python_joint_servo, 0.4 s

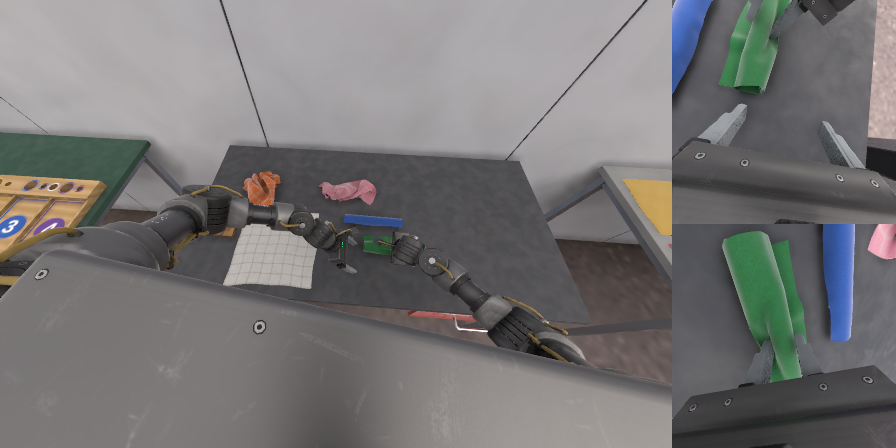R joints 22 20 -57 83 -15 -60 -24, 512 -130 826, 46 5 -89, 88 10 47, 31. L joints 48 22 -98 83 -28 -14 49, 431 17 844, 8 -56 -82, -99 -15 0, 100. Torso joints 944. Base. Head 12 60. Camera 115 14 1622, 49 10 -87, 21 -98 0
right.servo_j([0.382, 0.349, -0.989, 1.455, -0.265, -1.045, -0.413])
right.gripper.move(0.031)
left.servo_j([0.843, 0.387, -1.706, 1.449, -0.486, -0.249, 0.851])
left.gripper.move(0.100)
torso.move(0.944)
base.move(0.000, 0.000, 0.000)
head.move(0.210, 1.048)

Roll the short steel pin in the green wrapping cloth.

right.servo_j([0.381, 0.250, -0.759, 1.360, -0.581, -1.128, -0.373])
right.gripper.move(0.025)
left.servo_j([0.843, 0.387, -1.706, 1.446, -0.486, -0.246, 0.850])
